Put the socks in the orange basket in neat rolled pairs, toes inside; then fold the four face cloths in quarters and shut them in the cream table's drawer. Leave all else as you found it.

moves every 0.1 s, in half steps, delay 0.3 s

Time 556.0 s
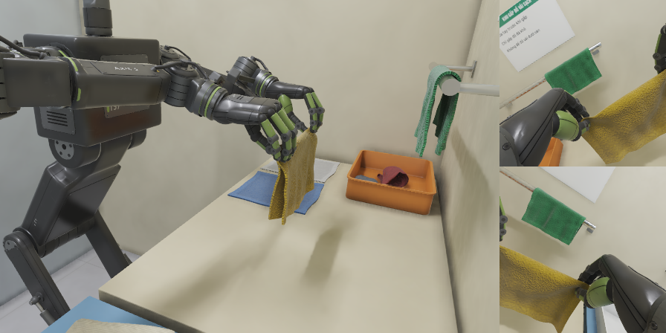C520 R517552402555584495578447466002t516539624i521556625m504555625r487555621l472553609e416519358 L537552447541584464422553534000t517459623i521443625m504445625r488448621l473447609e509549545

R487542471501500502500t501515494 L488542468
R487544471e475514494 L489544470e494520472
R489544470 L488544473
R490542472 L489542474501500502500
R489540474501500502500 L489540476
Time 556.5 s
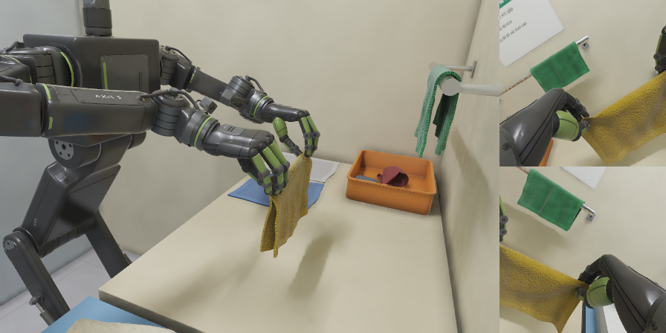C520 R514564393553585496579449466002t516539624i521556625m504555625r487555621l472553609e409525355 L533564438540584464422552534000t517459623i521443625m504445625r488448621l473447609e507556538

R488536479 L490536478
R490532483 L490532483
R492524488 L492524488
R496516491 L494518492501498502500
R498510495 L498510495
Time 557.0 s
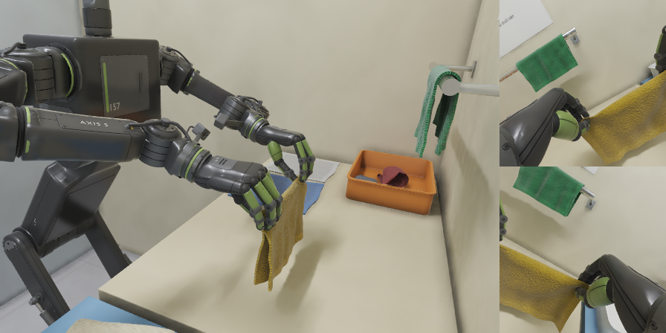C520 R511575386553585496579449466002t516539624i521556625m504555625r487555621l472553609e403530354 L531575431539585464421551535000t517459623i521443625m504445625r488448621l473447609e505562532

R497506497 L497506499
hold
R499498503501500502500
L499498503
hold
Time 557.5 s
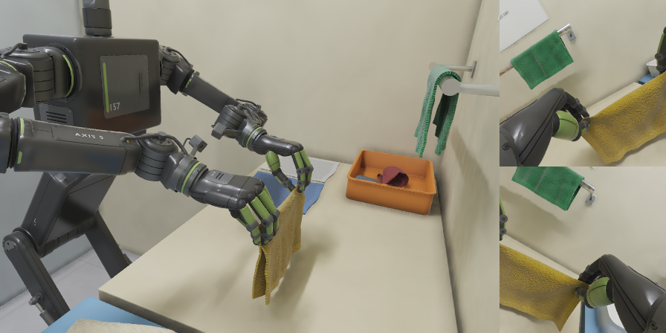C520 R511578384553585496579449466002t516539624i521556625m504555625r487555621l472553609e402532354 L530578429538585465421550534000t517459623i521443625m504445625r488448621l473447609e504564530

hold
hold
R500496504 L500496504
R501496506 L501496506
Le504492505
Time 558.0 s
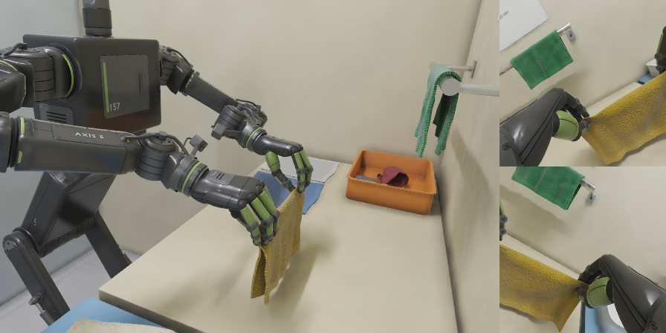C520 R511578384552585497580450465002t516539624i521556625m504555625r487555621l472553609e402531354 L530578429538585465421550534000t517459623i521443625m504445625r488448621l473447609e504564530

hold
hold
hold
hold
R497498503 L499500503
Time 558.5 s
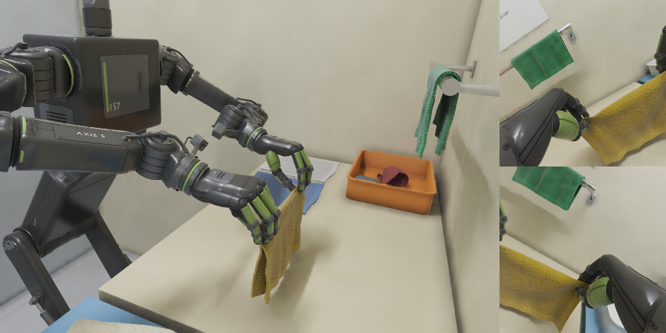C520 R511578385552585497580450465002t516539624i521556625m504555625r487555621l472553609e403531354 L530578430538585465421550534000t517459623i521443625m504445625r488448621l473447609e504563530

R495500504 L497502503
R492506506499500498500 L492506506
R490510507 L488508508499500498500
R484514507499500498500 L484514509
R480514509 L481518511499500498500
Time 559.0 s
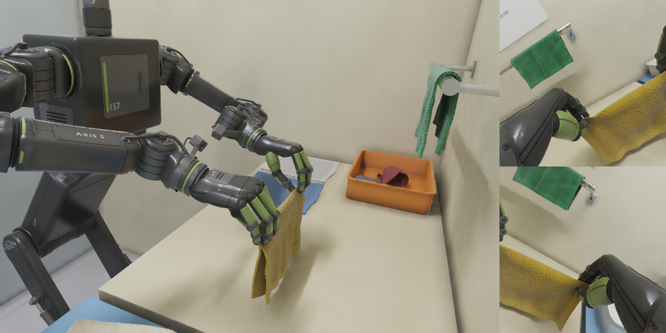C520 R510579385552585497579450466002t516539624i521556625m504555625r487555621l472553609e402532354 L530579430538585465420550534000t517459623i521443625m504445625r488448621l473447609e504563531

R477520512499500498500e494508501 L477520512
R476520515498500496500e496508502 L475520513498500496500
R472520515497500497500 L472520515
R470520516497500497500 L470520516498500496500
R470520516498500496500 L470518516497500497500
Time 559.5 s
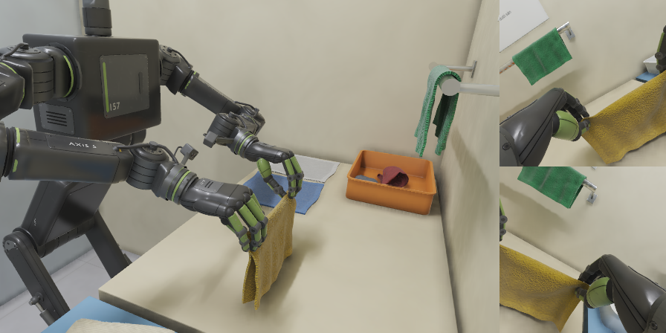C520 R505584387554584496578448466002t516539624i521556625m504555625r487555621l472553609e400534354 L525584432540584464422552534000t517459623i521443625m504445625r488448621l473447609e502567533

R470520516498500496500 L470520516498500496500
R470520516498500496500 L472522515498500496500
R471522513498500496500 L472522515498500496500e489514509
R471524513498500496500 L472522515498500496500e491512509
R472522515498500496500 L472522515498500496500
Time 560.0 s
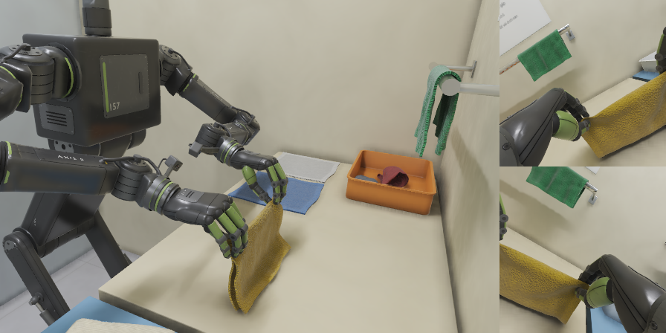C520 R498589390557582494577445467002t516539623i521556625m504555625r487555621l472553609e396538354 L517590435543582463423555534000t517459623i521443625m504445625r488448621l473447609e499572535

R472522515498500496500 L473524514498500496500
R472524515 L473524514498500496500
R473524514498500496500 L473524514498500495500
R473524514498500495500 L473524514
R473524514498500495500 L473524512498500496500
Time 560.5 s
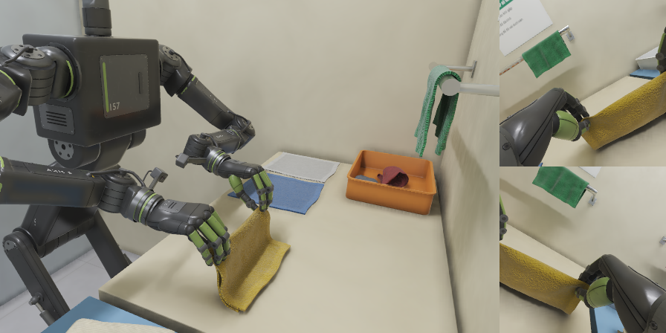C520 R490597394560580493574442467002t516539623i521556625m504555625r487555621l472553609e392543355 L510597439546580462425558533000t517459623i521443625m504445625r488448621l473447609e494577538

R473526514497498497500 L473524512496500495500e487514506
R473526514497498497500 L473524514498500495500
R473524514498500495500e500514504 L474524516498500495500
R473524514498500495500 L473526514
R473526514498500496500 L473526514498500496500
